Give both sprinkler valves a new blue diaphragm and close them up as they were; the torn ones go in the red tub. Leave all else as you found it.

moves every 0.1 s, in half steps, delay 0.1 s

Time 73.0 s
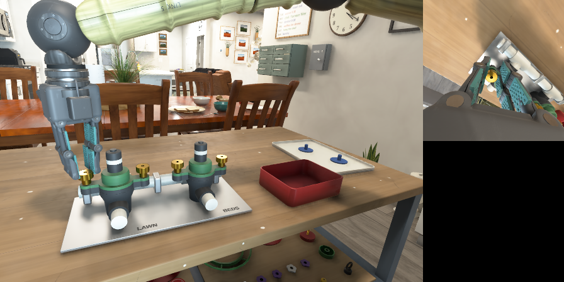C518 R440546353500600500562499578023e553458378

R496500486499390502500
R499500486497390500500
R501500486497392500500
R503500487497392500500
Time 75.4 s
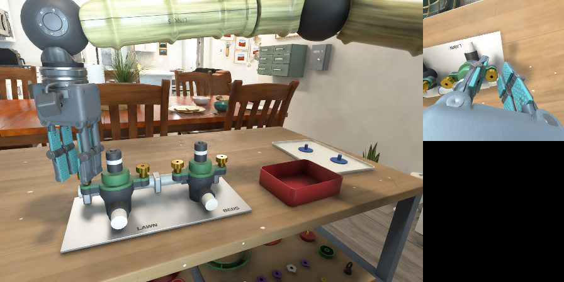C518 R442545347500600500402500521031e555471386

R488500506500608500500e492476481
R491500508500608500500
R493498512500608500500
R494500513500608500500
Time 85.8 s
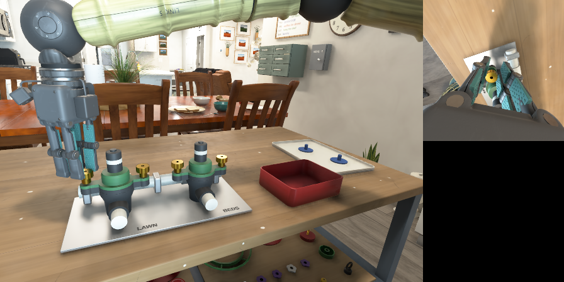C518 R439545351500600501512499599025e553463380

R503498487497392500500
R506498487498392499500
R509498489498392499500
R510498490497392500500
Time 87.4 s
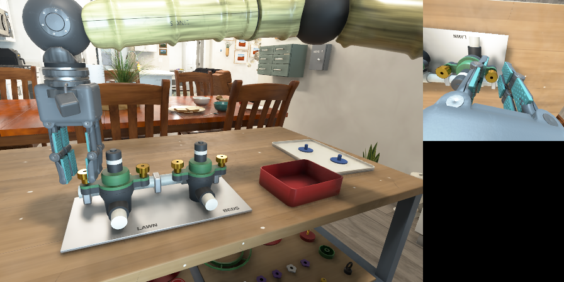C518 R443545346501600500400501493031e555473387

R486500504500608500500
R488500506500608500500
R489498507502608501500
R491498511502610501500
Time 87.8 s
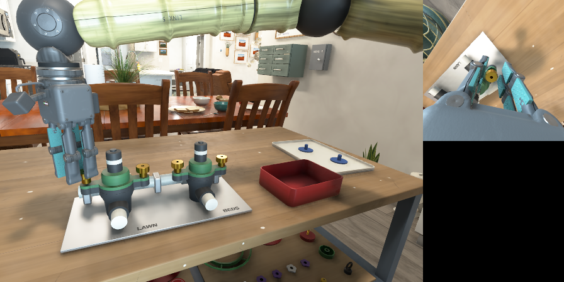C518 R440545347501600500425501567031e553469383

R494500513500610500500
R497500513500608500500
R500500513500608500500
R501498511500608500500e502470488
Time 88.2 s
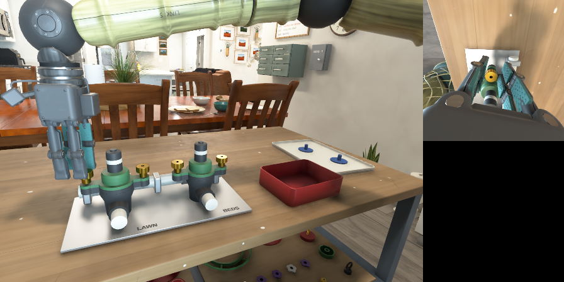C518 R439545350500600500498500600031e553465381

R506500512500608500500
R507498511500608500500
R510500510500608500500
R511500509501608498500
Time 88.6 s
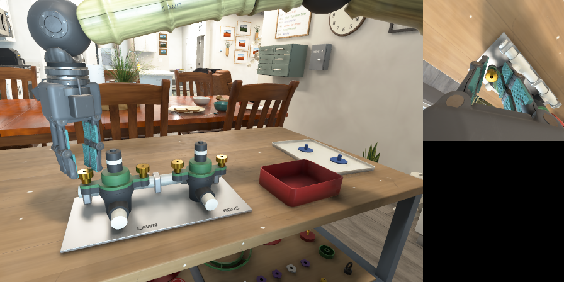C518 R440545353500600500571501571031e553459379

R511502506501604498488
R507502503500572500500
R504500501500526500500
R497500497500468500500
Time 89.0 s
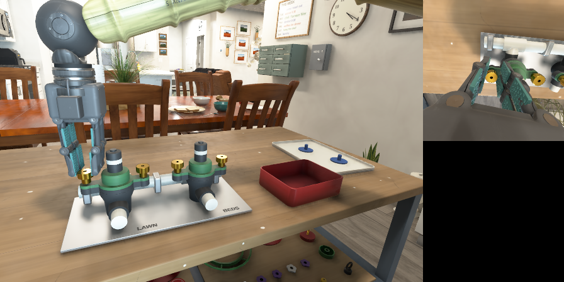C518 R442545354500600500599500517025e555453377

R491500495500418500500e495522506
R488500493500394500500
R490500490500390500500
R492500488499390502500
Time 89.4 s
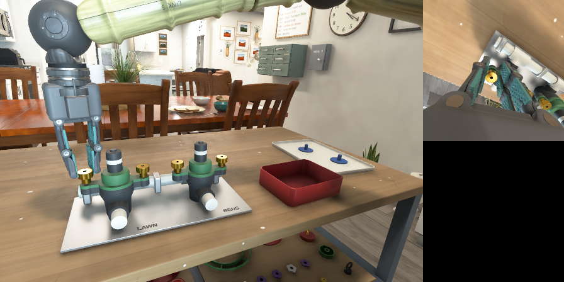C518 R440545353501600500573499568025e553457378

R494500488499390502500
R497500487497392500500
R500500487497392500500
R503500487497392500500
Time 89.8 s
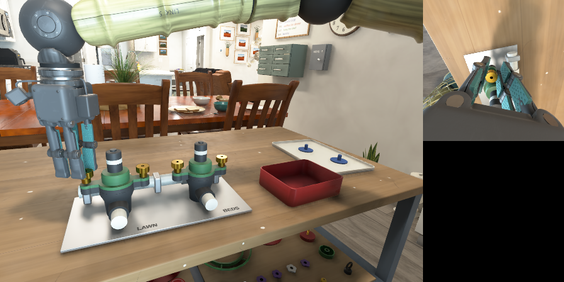C518 R439545350500600501500499600025e553464380

R506500487497392500500
R507500488498392499500e502518510
R510500490498390499500e504514511
R512500492498392499500
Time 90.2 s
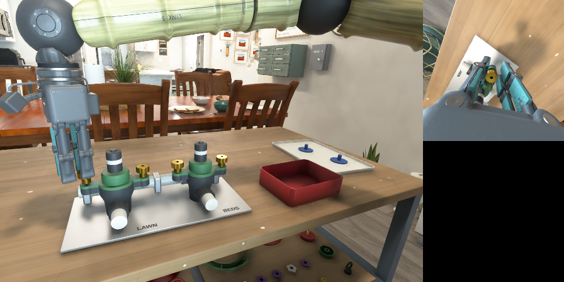C518 R440545348500600501428499569025e553468383

R514500496498392499500
R514500499498392499500
R514500501498392499500
R513500503498394499500
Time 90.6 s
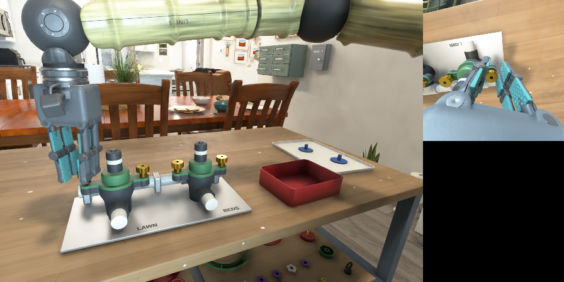C518 R443545347500600500400500495025e555472386

R512500504500408500500
R506500502500448500500
hold
hold
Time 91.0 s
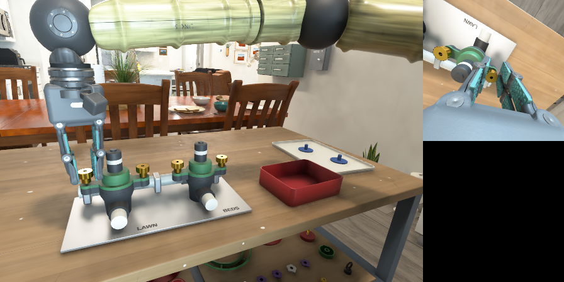C518 R445545347500600500416500445025e556475389

R500500500501498498510
R500500500501502498506
R497498497500538500500
R491496495500580500500
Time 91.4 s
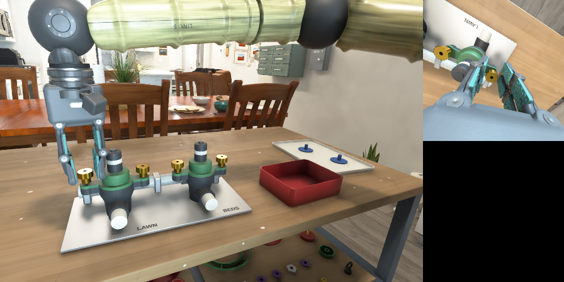C518 R445545347500600500414500448030e556475389

R488496496500602500500
R486498499500608500500
R486498501500608500500
R488500506500608500500
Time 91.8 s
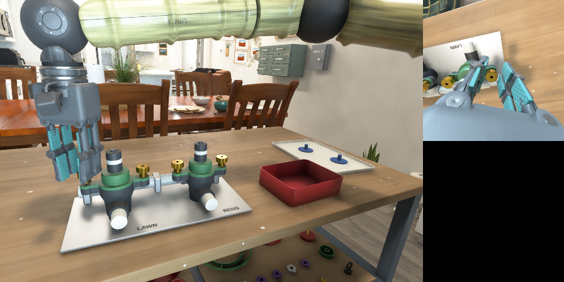C518 R442545347500600500402500521031e554472386

R488500506500608500500e494476482
R491500508500608500500
R491498511502610501500
R496500515501608498500
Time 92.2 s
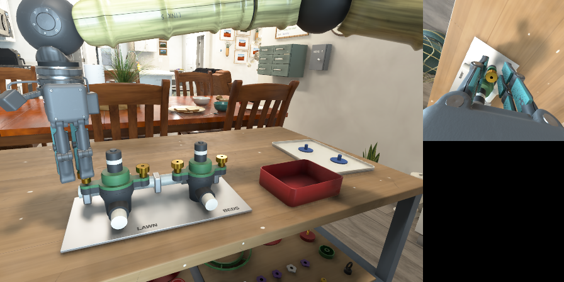C518 R439545348500600500448500585031e553468382

R497500513500608500500
R501500511500608500500
R504498511500608500500
R506498512500608500500
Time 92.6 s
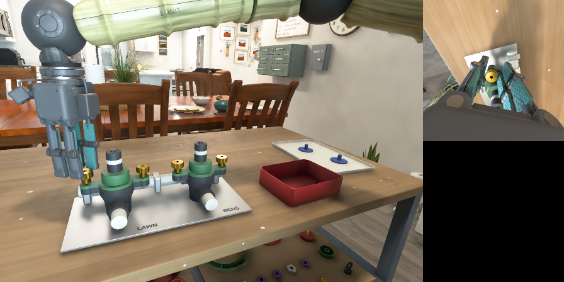C518 R439545351500600500526500597031e553464381

R508500512500608500500
R511500509501608498500e504462485
R512500507501608498500
R510502503500592500488
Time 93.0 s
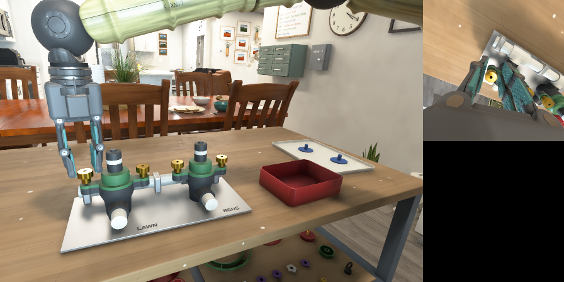C518 R441545354500600500588500548031e554457379

R506502502500554500500
R500500503500504500500
R493500499500448500500
R490500497500408500500
